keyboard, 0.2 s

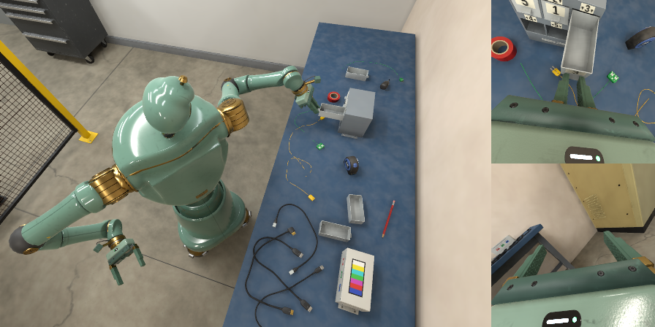R -511 1044 138, 57 7 -82, -78 36 -51, 110. L 280 912 828, 63 75 -22, -32 0 -95, 17. Base. Camera 1832, -5 86 51, 100 6 0

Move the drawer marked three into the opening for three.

L> d5 s2 x17
